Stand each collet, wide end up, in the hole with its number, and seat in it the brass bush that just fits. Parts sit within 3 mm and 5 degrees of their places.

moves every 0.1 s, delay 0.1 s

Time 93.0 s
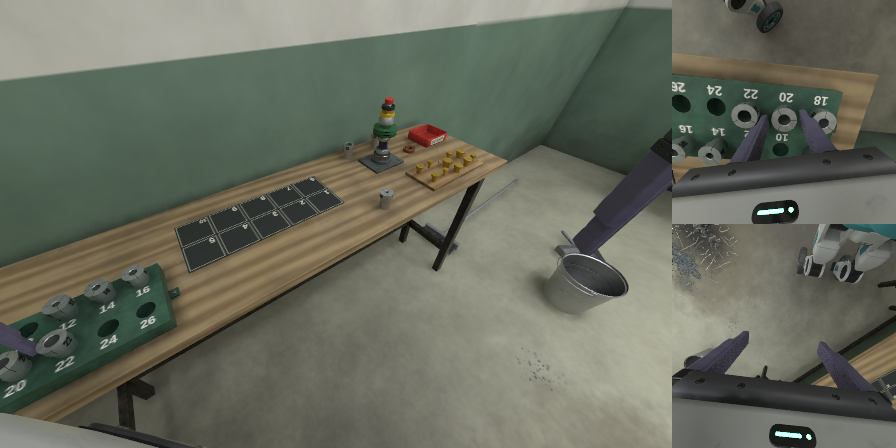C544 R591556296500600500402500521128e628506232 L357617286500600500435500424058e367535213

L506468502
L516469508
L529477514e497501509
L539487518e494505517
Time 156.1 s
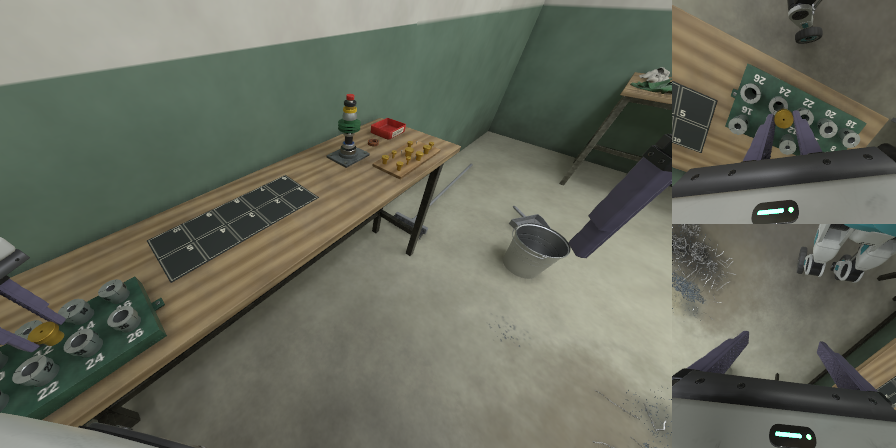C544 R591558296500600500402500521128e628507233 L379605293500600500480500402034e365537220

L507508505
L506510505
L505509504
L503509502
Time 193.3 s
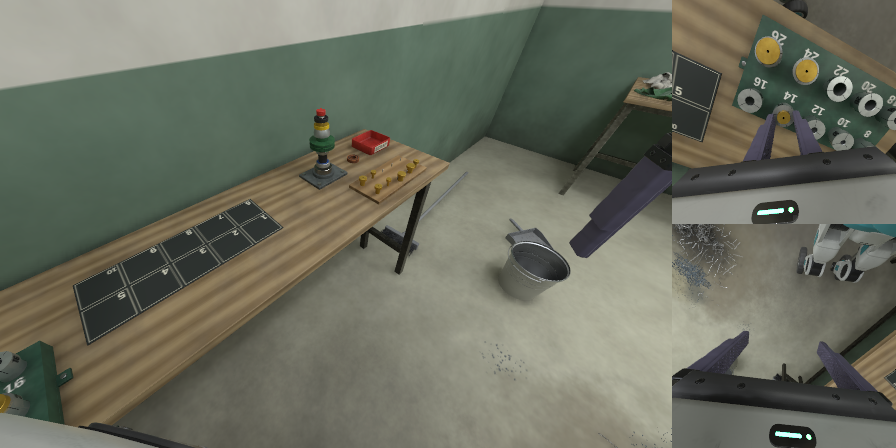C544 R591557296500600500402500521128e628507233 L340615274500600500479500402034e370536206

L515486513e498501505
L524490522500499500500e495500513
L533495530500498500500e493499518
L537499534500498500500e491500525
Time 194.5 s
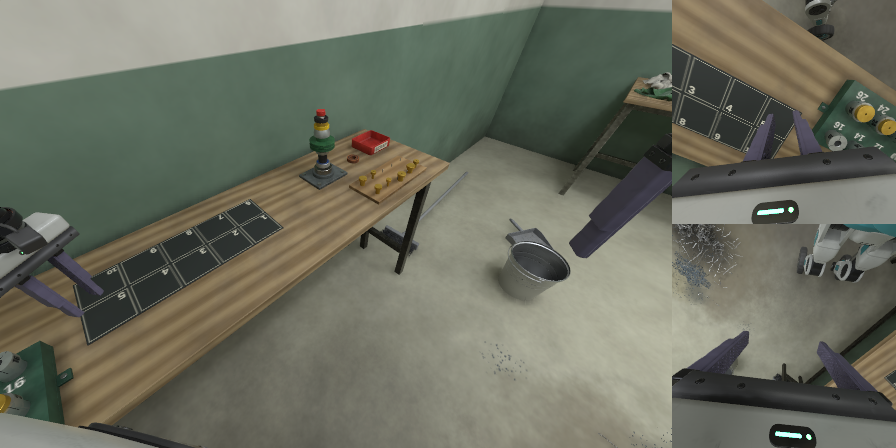C544 R591557296500600500402500521128e628507233 L385610314500600499486499401034e363536243

L538500535
L538500535500498500500
L536500533
L530500527501499500500
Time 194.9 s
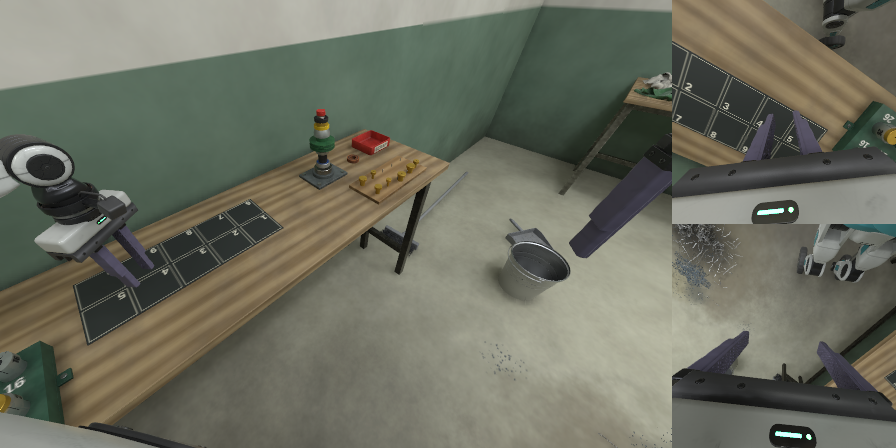C544 R591557296500600500402500521128e628507233 L403610331500600499489499401034e368537264

L521500519501499500500
L512500511
L505500505
hold
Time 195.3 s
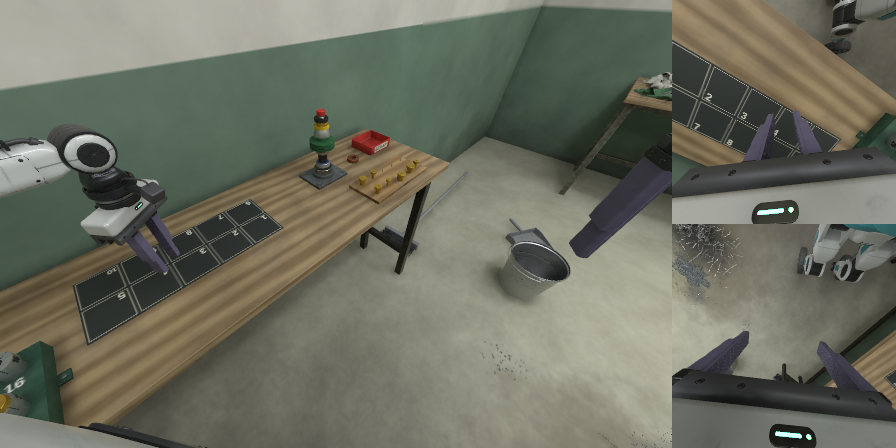C544 R591557296500600500402500521128e628507233 L408610335499600499490499401034e371538271

hold
B501500499
B506500494
B515500485
B525499473
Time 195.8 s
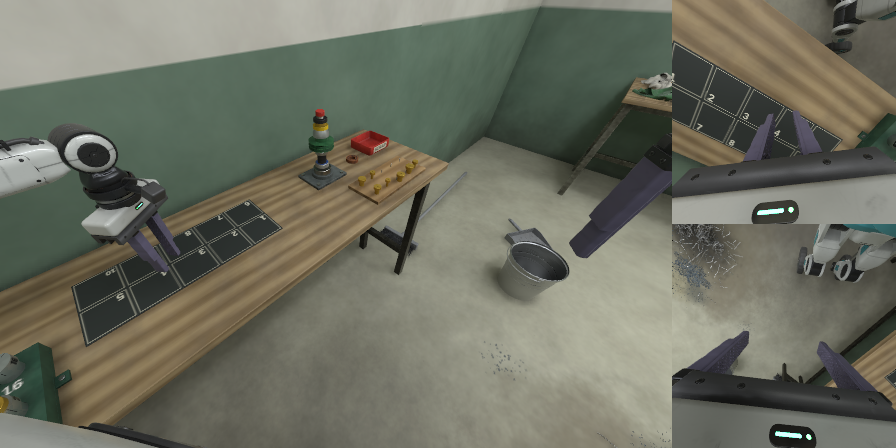C544 R591557296500600500402500521128e629508233 L408610336500600500490500401034e371538273

L501501502 B535499462
R502501500 B543498453
L501500501 B550498445
B556497439
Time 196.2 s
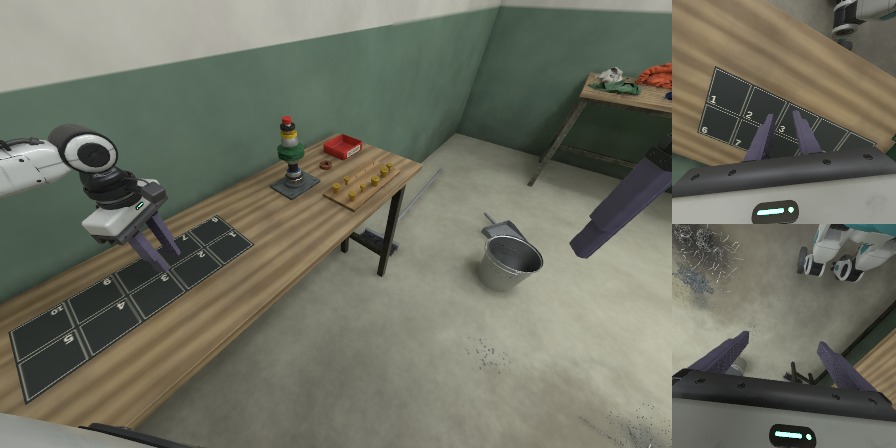C544 R591557295500600500402500521128e630508232 L408611336500600500490500401034e373538277

L501500501 B561496434
B564496430
B565496428
B565496429
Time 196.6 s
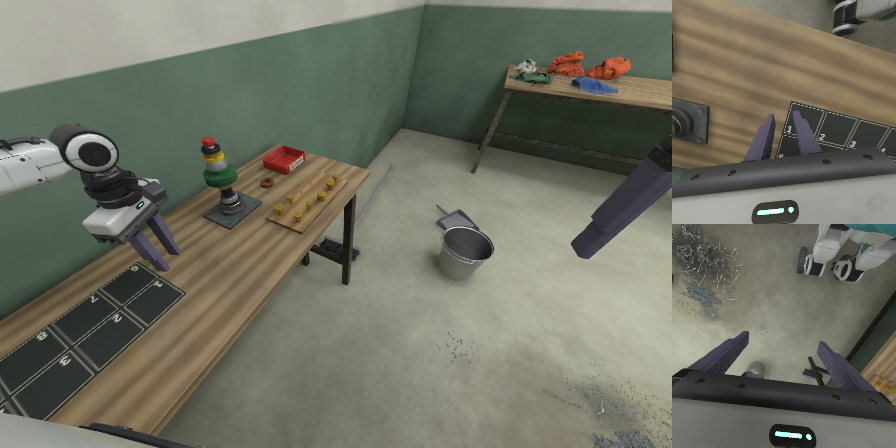C544 R591557295500600500402500521128e630508232 L408610336500600500490500401034e373538278

B563496432
B559496436
B554496441
B547497448
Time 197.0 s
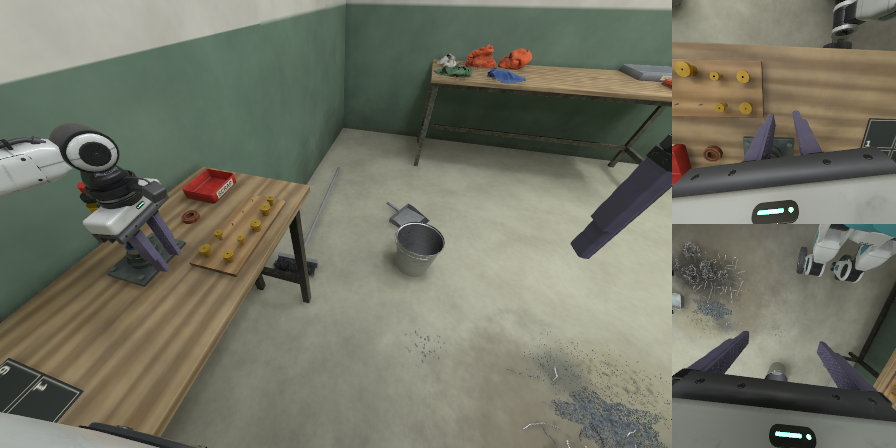C544 R591557295500600500402500521128e630508232 L408611335500600499490499401034e373538276

B539498457
B531499467
R499499499 B521500477
L499500499 B511500488
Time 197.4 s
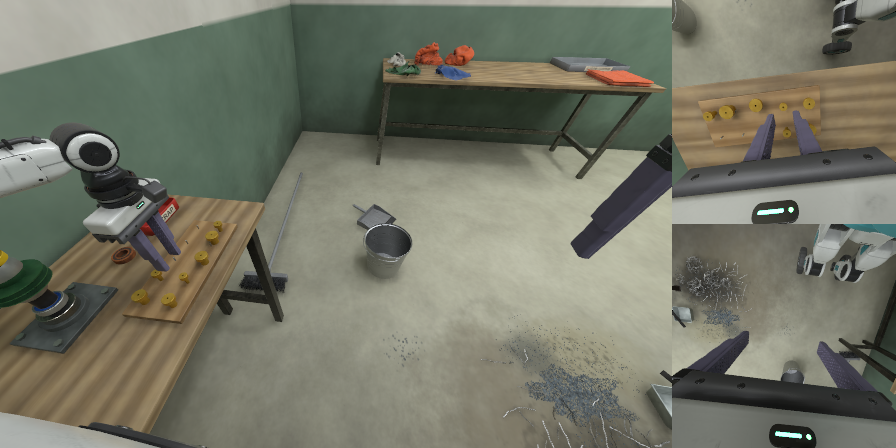C544 R591558295500600500402500521128e628508232 L408610335499600499490499401034e371538273

R498499499 L498499498
R499499499
hold
hold
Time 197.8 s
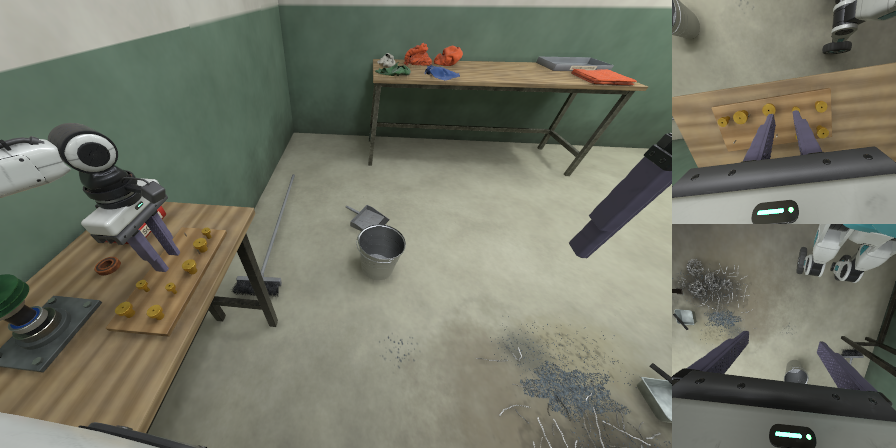C544 R591557296500600500402500520128e628508233 L408610335500600500490500401034e371538271

hold
L501500511500500500496
L502500524
L504501537
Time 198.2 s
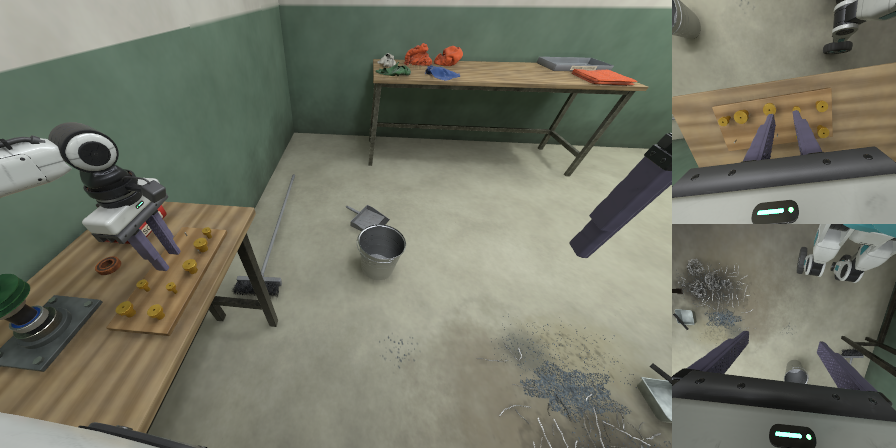C544 R591557296500600500402500521128e628508233 L408610339500600500490500401034e373538275

L504501548
L504500553
L504501553501499500500
L503505549e535501534
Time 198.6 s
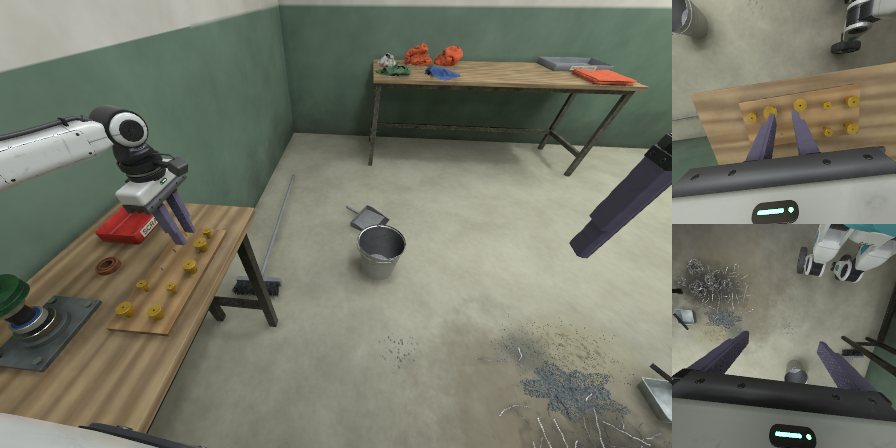C544 R591557296500600500402500521128e628508233 L410610360500600499490499401030e386540292

L503510542
L501513526
L500515511
L499510503
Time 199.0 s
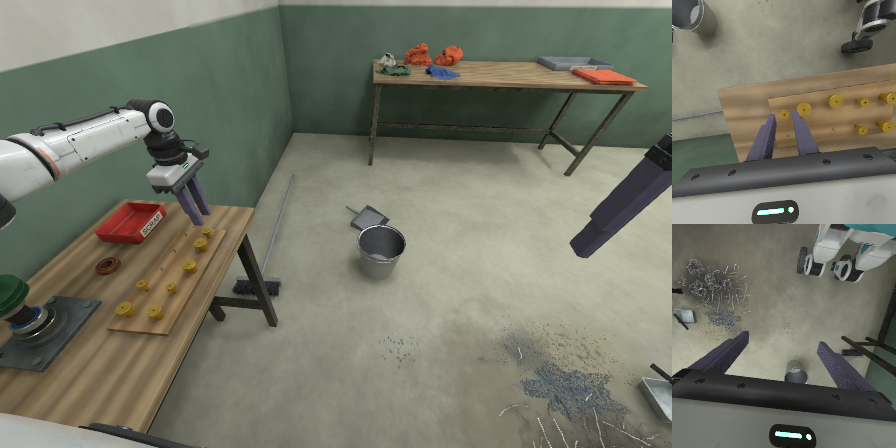C544 R591557296500600500402500521128e628508232 L410615374500600499491499400030e397542302

hold
hold
hold
hold
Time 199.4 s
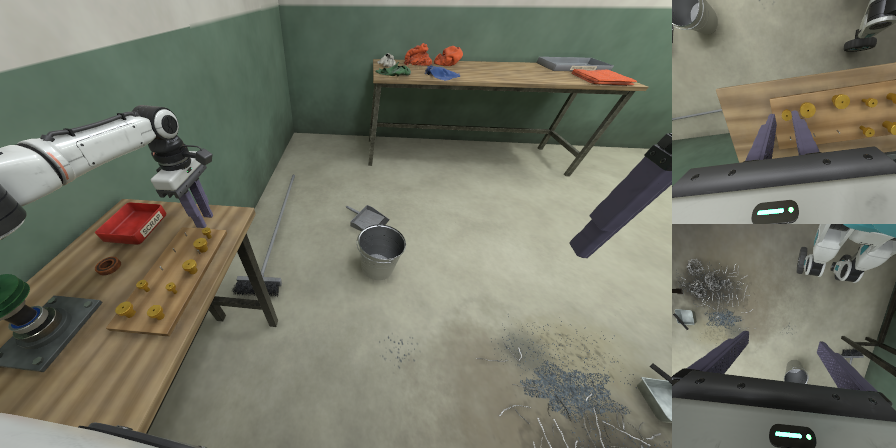C544 R591557296500600500402500521128e628508233 L411617375500600500491500400030e397542302

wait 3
L498507499
L495513498
L495516498
L498516498
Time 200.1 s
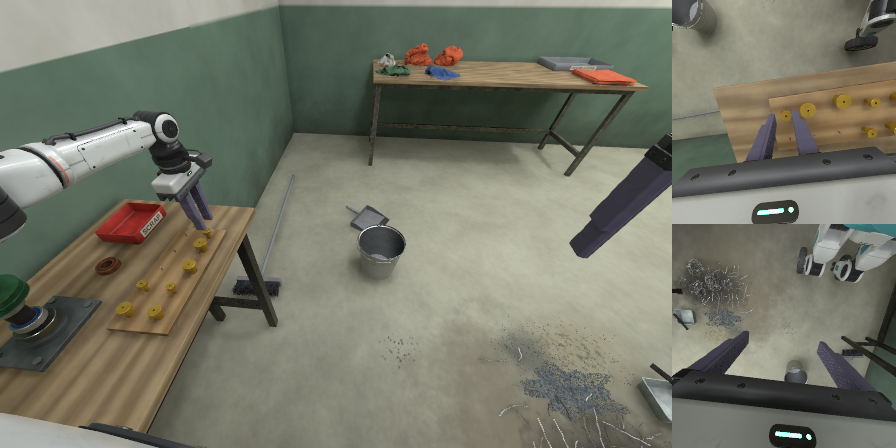C544 R591557296500600500402500521128e628508233 L409620374500600500491500400030e396544301

L500515499
L500512500
L500507500
hold
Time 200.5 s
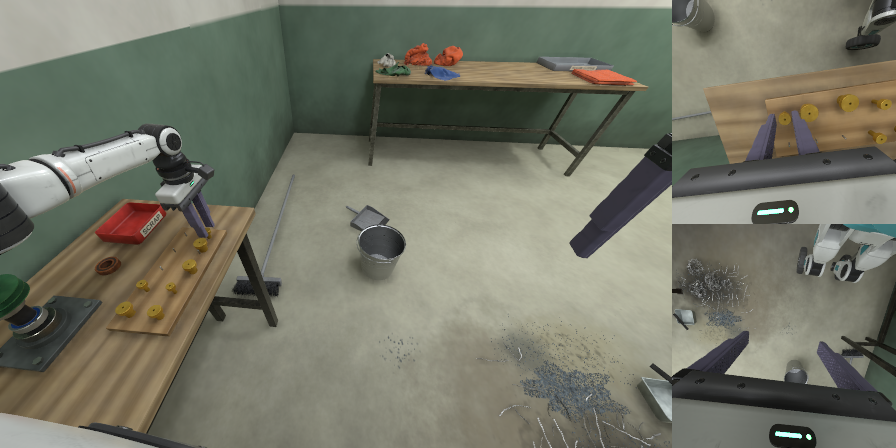C544 R591557296500600500402500521128e628508233 L409627374500600500491500400030e397546301

hold
L499499500500500500470
hold
L500500500
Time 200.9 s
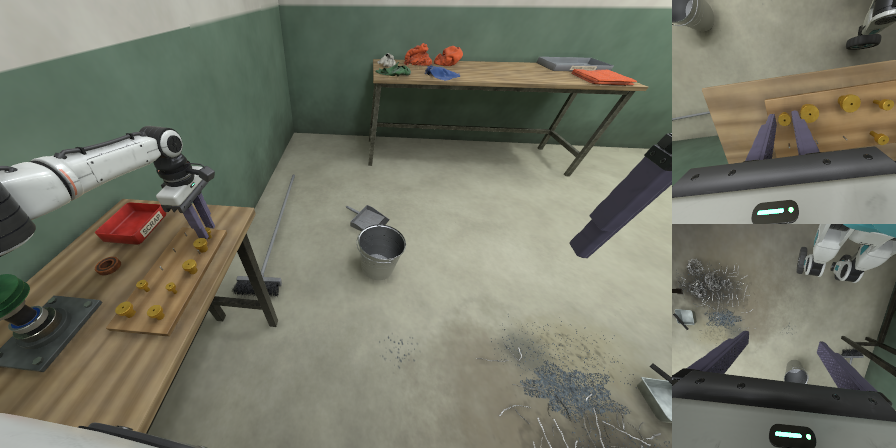C544 R591557296500600500402500521128e628508233 L409626374500600500491500400030e397546301

hold
hold
hold
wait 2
L501490500
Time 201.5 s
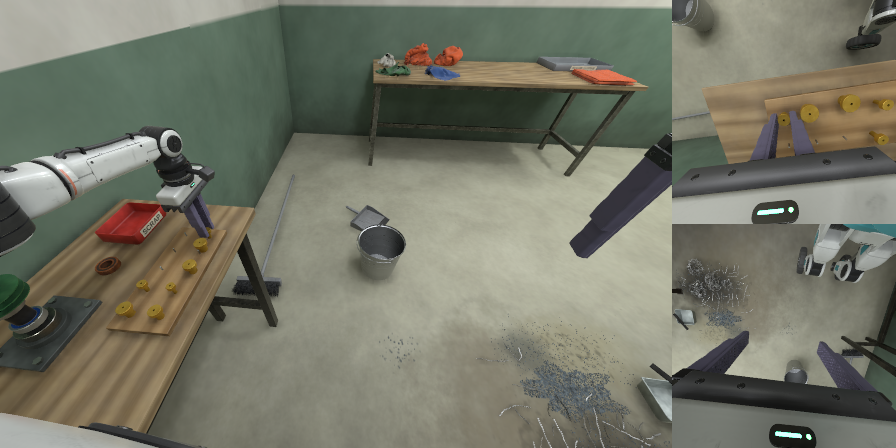C544 R591557296500600500402500521128e628508233 L409626374500600500491500400022e397546301

L501478500
L500465498
L500458492e487479492
L499463478500500500500e476481482
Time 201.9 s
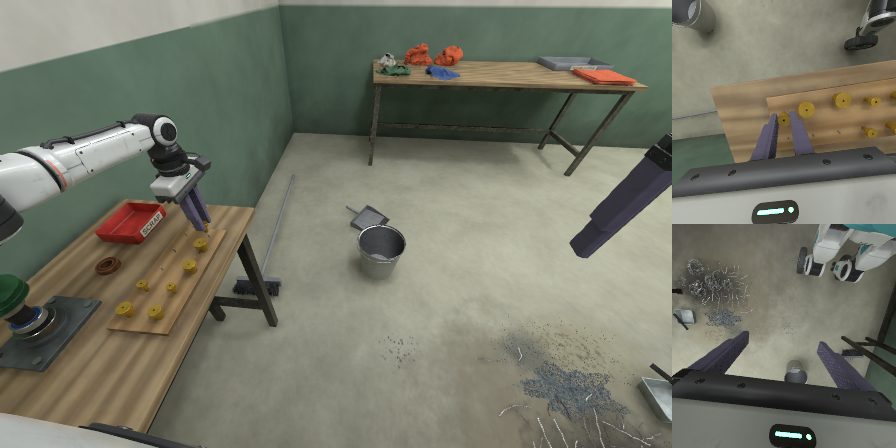C544 R591557296500600500402500521128e628508233 L409612372500600500490500400022e393540299

L499473464
L498486454
L497495450
L495499448
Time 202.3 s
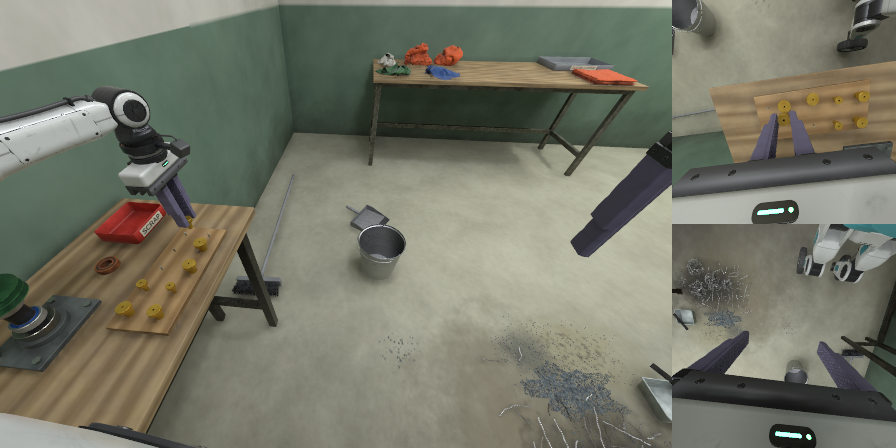C544 R591557296500600500402500521128e628507233 L408604354500600501490501400022e379537284

L492500448
L489501448
L486501449
L482500451
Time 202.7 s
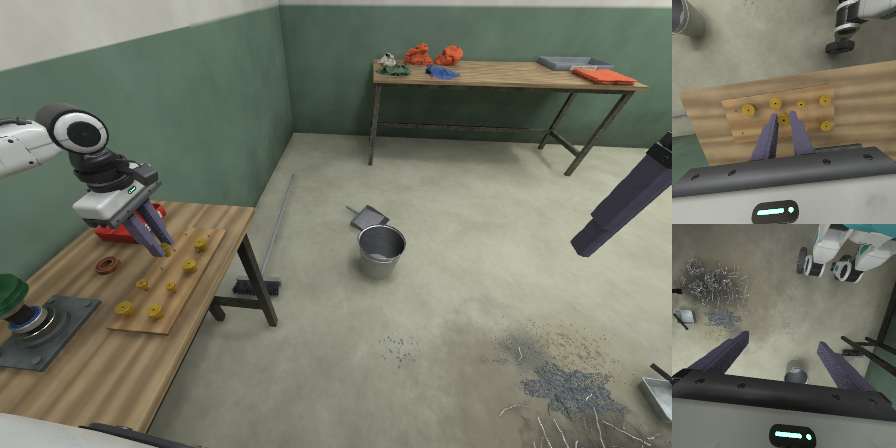C544 R591557296500600500402500521128e628507233 L404604331500600501490501400022e368537264

L478500452
L474501454
L471501456
Re501500500 L468500459e498499448
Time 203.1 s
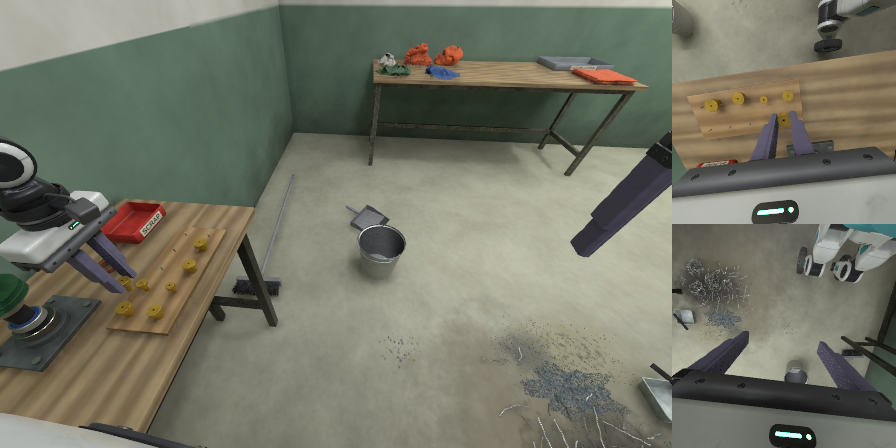C544 R591557296500600500402500521128e628507233 L393605310500600501491501400022e363535241

L465500461
L463500464
L461500466
L458499469e509499462
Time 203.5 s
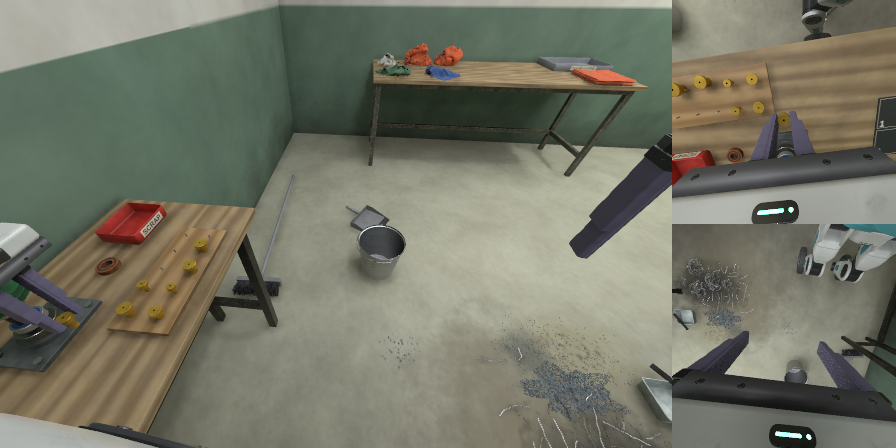C544 R591558296500600500402500521128e628508233 L379605296501600500490500400022e365535220

L456500471e509501469
L455500473e508501476
L454500476500500501500e507500482
L453500478e505500488
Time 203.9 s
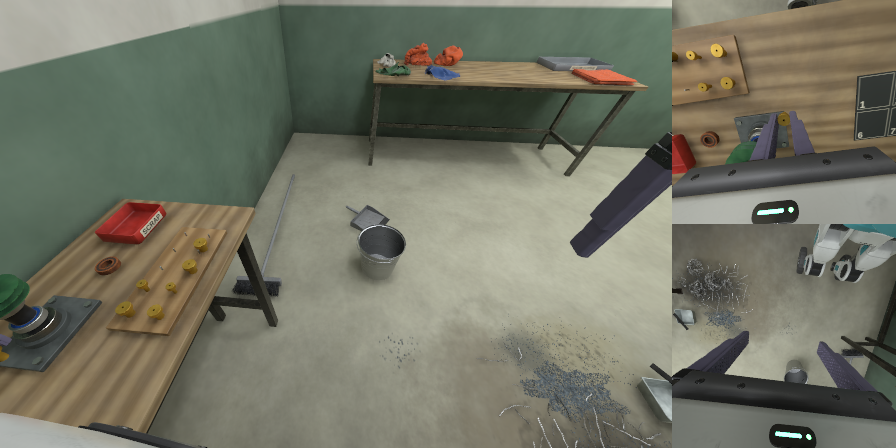C544 R591558296500600500402500521128e628508233 L359606283501600500490500400022e369536208

L453499480
L454499482
L456500485
L466500490
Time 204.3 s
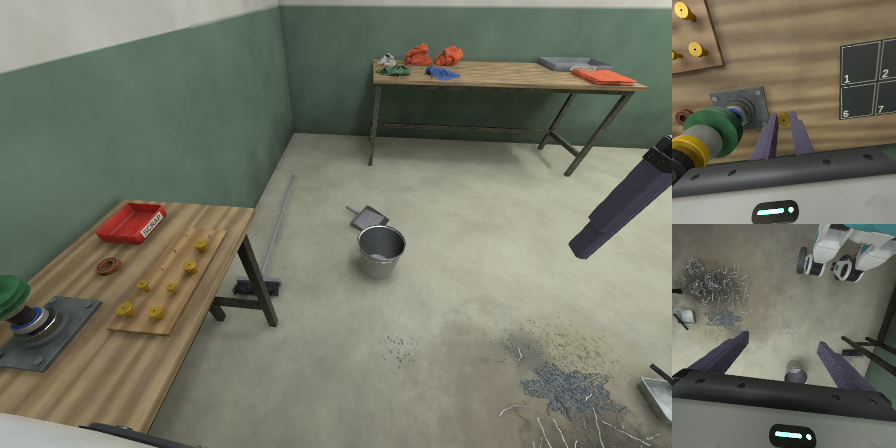C544 R591558296500600500402500521128e628508233 L336606274501600500491501400022e370535207

L478500494
L490500497
hold
hold
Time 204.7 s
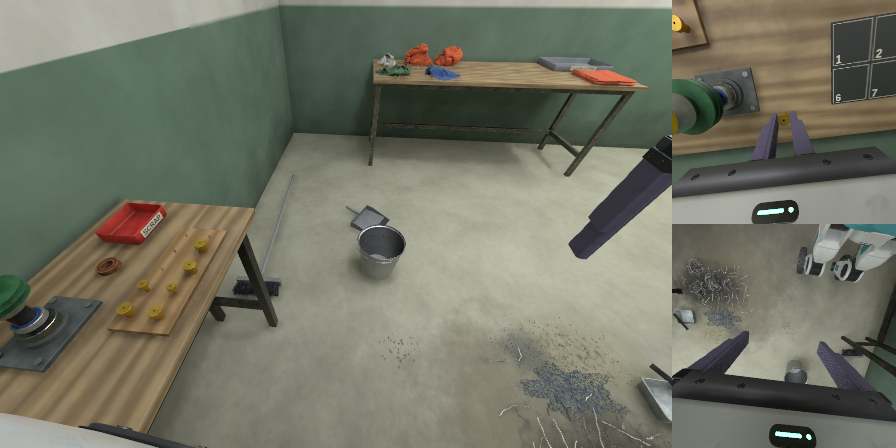C544 R591558296500600500402500521128e628508233 L330606272500600500490500400022e369535208

hold
hold
B497500502
B491500508
B482500516
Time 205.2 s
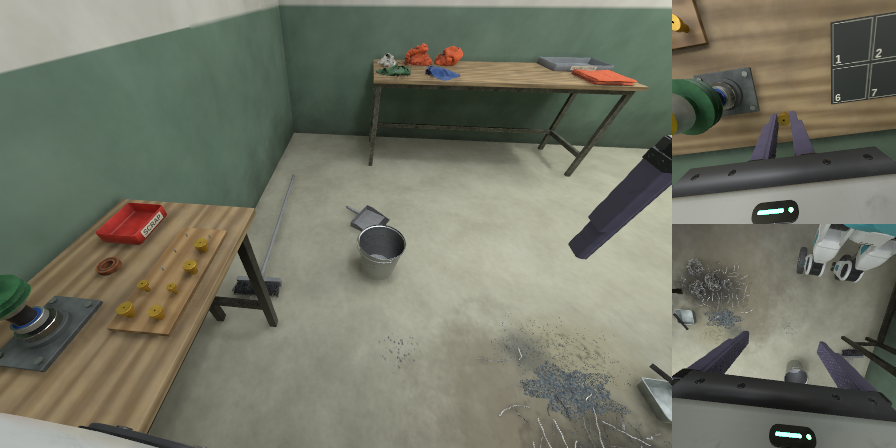C544 R591558296500600500402500521128e628508232 L330606272500600500490500400022e369535207

L499499499 B473499525
R499499499 L499499498 B464499533
L499500498 B456498540
B449498546
